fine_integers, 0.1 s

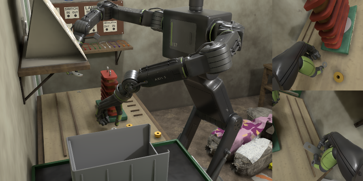R 536 -266 151, -1 0 -100, 93 37 -1, 10, tips 19 29 108, 18 63 109, 6 46 63, -10 43 55, -22 42 50. L 543 64 47, 0 0 -100, -42 91 0, 29, tips 15 -25 124, 21 -69 125, 4 -69 125, -13 -69 121, -28 -72 109. Base. Camera 1092 956 630, -55 -73 -40, -80 61 -1
53618,-26640,15134,-17576,-25988,88,1029,1873,2890,10751,1828,6280,10885,606,4559,6282,-996,4278,5544,-2223,4193,5025,54298,6384,4682,6678,-30655,-42,2857,1499,-2511,12440,2111,-6876,12532,402,-6859,12522,-1287,-6936,12147,-2753,-7182,10897,0,0,0

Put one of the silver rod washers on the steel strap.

52389,-23315,17307,-19656,-24430,81,0,1970,4803,9717,2210,4312,9691,608,4558,6291,-1023,4261,5477,-2181,4255,5049,54275,6395,4696,6680,-30650,-40,2889,1510,-2479,12446,2106,-6848,12566,404,-6877,12529,-1290,-6930,12150,-2739,-7198,10897,-2,17,-1
